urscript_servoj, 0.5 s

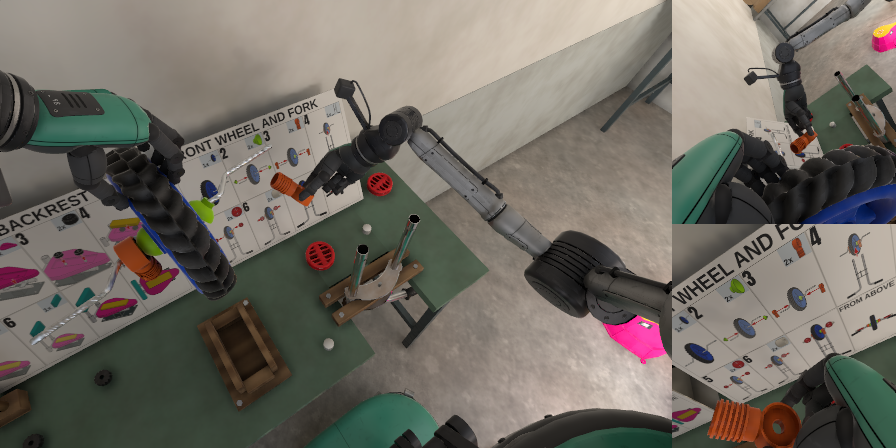R joints 28 21 -18 84 49 -75 75, 559 -112 249, -3 86 -50, 66 -36 -66, 22, tips 15 21 124, 14 71 125, 7 45 63, -10 43 56, -22 42 51. L joints 91 46 -78 85 112 -72 -45, 517 121 468, 7 -1 -100, -13 99 -1, 44, tips 16 -17 125, 21 -76 126, 4 -76 125, -12 -75 122, -28 -71 109. Torso joints 396. Base. Camera 192 106 804, 42 -34 -84, -57 -82 5
servoj([0.4969, 0.3618, -0.3060, 1.4630, 0.8573, -1.3097, 1.3067]) # right
rq_move(197) # right
set_thumb([0.015, 0.021, 0.124]) # right
set_index([0.014, 0.071, 0.125]) # right
set_middle([0.007, 0.045, 0.063]) # right
set_ring([-0.010, 0.043, 0.056]) # right
set_little([-0.022, 0.042, 0.051]) # right
servoj([1.5959, 0.7943, -1.3547, 1.4905, 1.9620, -1.2624, -0.7826]) # left
rq_move(138) # left
set_thumb([0.016, -0.017, 0.125]) # left
set_index([0.021, -0.076, 0.126]) # left
set_middle([0.004, -0.076, 0.125]) # left
set_ring([-0.012, -0.075, 0.122]) # left
set_little([-0.028, -0.071, 0.109]) # left
set_torso([0.396])
set_base([0.000, 0.000, 0.0000])

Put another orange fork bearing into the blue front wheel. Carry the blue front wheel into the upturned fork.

servoj([0.6015, 0.3423, -0.1242, 1.2613, 1.1134, -1.4104, 1.3134]) # right
rq_move(238) # right
set_thumb([0.015, 0.039, 0.120]) # right
set_index([0.017, 0.054, 0.121]) # right
set_ring([-0.011, 0.044, 0.055]) # right
servoj([1.5985, 0.7964, -1.3534, 1.4943, 1.9621, -1.2634, -0.7801]) # left
rq_move(177) # left
set_thumb([0.018, -0.064, 0.106]) # left
set_index([0.020, -0.048, 0.118]) # left
set_middle([0.005, -0.059, 0.119]) # left
set_ring([-0.012, -0.069, 0.121]) # left
